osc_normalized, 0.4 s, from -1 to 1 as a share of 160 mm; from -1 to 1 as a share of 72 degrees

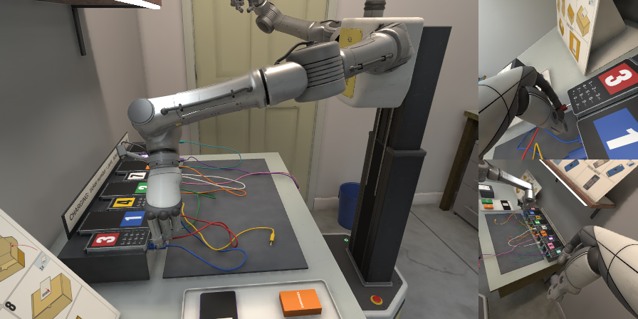R 478 -168 519, -13 12 -98, 72 69 -1, 12, tips 16 31 122, 18 71 124, 7 47 80, -11 44 71. L 667 615 78, 0 0 -100, 19 -98 0, 0, tips 18 -41 122, 20 -60 123, 7 -49 68, -11 -47 60. Base. Camera 516 1117 487, -1 -91 -41, -100 1 0

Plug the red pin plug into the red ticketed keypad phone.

[-0.002, -0.001, 0.001, 0.000, 0.000, 0.000, 0.77, 0.000, 0.000, 0.000, 0.000, 0.000, 0.000, 0.000, 0.000, 0.000, 0.000, 0.000, 0.000, 0.054, 0.005, 0.005, 0.000, 0.000, 0.000, 0.99, 0.000, 0.000, 0.000, 0.000, 0.000, 0.000, 0.000, 0.000, 0.000, 0.000, 0.000, 0.000, -0.002, 0.000, 0.001]
